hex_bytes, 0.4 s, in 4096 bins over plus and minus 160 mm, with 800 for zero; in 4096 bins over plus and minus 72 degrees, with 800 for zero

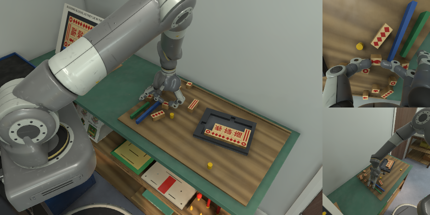R 19 757 834, -4 100 3, -90 -5 43, 22, tips 0 -24 158, 30 113 166, 0 21 160, -30 115 165. Camera 805, 0 68 73, 100 0 0

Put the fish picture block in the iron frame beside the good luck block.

7FC6D66BB8067F496BF3E8008008008007E7809800800800800800800
